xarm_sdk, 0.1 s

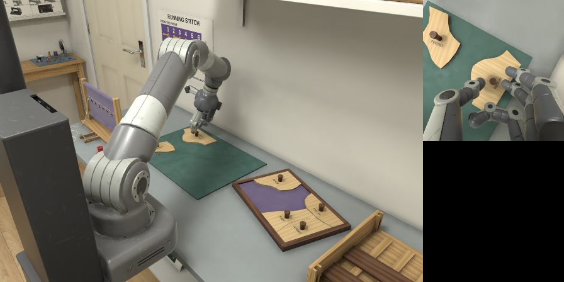R 648 427 62, -13 32 -94, 92 39 0, 33, tips 0 -29 176, 30 33 178, 0 27 178, -30 -25 119. Camera -224 -632 733, 59 65 -48, 74 -67 -1
arm.set_servo_cartesian([648.4, 427.0, 62.2, 179.8, -20.0, 112.8])
arm.set_gripper_position(184)
arm.move_thumb(0.0, -29.4, 176.1)
arm.move_index(30.3, 32.6, 178.2)
arm.move_middle(0.0, 26.7, 177.9)
arm.move_ring(-30.3, -25.4, 119.3)

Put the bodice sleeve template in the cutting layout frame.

arm.set_servo_cartesian([647.4, 428.2, 50.0, 179.9, -20.0, 112.7])
arm.set_gripper_position(181)
arm.move_thumb(0.0, -29.7, 176.2)
arm.move_index(30.3, 32.5, 178.4)
arm.move_middle(0.0, 26.3, 177.6)
arm.move_ring(-30.3, -25.7, 118.5)
